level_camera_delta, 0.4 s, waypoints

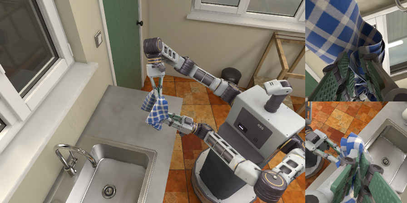R 33 742 713, 11 82 -57, -98 0 -19, 5. L 84 903 679, -93 -31 18, -19 -1 -98, 19. Camera 2090, 1 75 66, 100 -1 0

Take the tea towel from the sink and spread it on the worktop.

R500500500500500500495 L500500500500500500490
